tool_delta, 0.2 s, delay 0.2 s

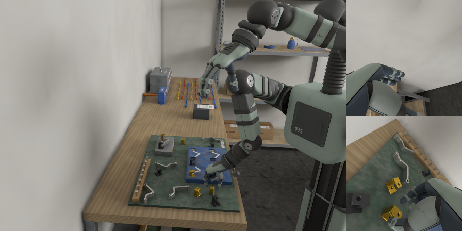R 172 697 959, 0 100 0, -95 0 33, 18, tips 13 18 105, 13 60 105, 6 37 62, -8 34 56. L 115 198 657, 0 100 0, 90 0 43, 81, tips 13 10 103, 18 -89 104, 3 -89 105, -11 -90 102. Base. Camera 1613, 1 38 93, 100 -2 0

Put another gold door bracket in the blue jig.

R501501515500500501488t500510500i500492500m500499500r500500500 L500500500 B500500500
